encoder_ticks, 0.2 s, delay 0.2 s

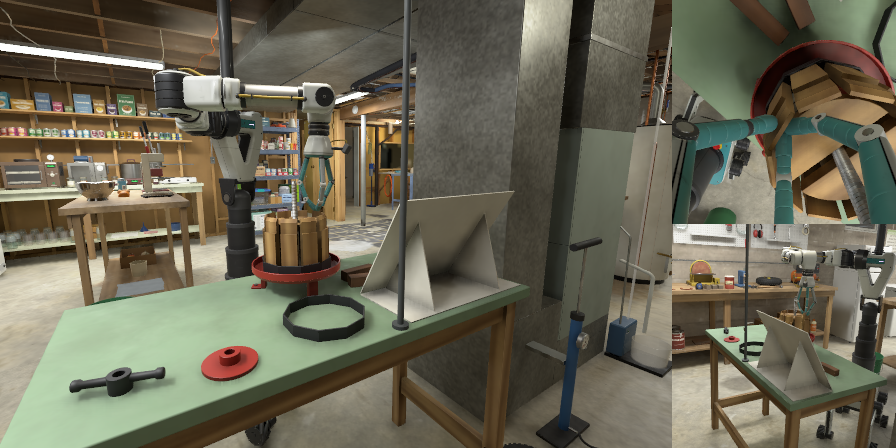R joints 93 50 -93 89 -88 91 -39, 545 -236 221, -5 -1 -100, -21 -98 2, 3, tips 0 -13 199, 5 2 197, -4 2 197. Torso joints 385. Base. Camera 1053 -1045 342, -47 86 -18, 88 48 -1
3108,2618,990,3056,1051,3083,1602,3,0,-13,199,5,2,197,-4,2,197,385,0,0,2048

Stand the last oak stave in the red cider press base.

3098,2653,994,3111,1033,3048,1622,14,0,9,190,-4,-14,190,5,-15,190,385,0,0,2048
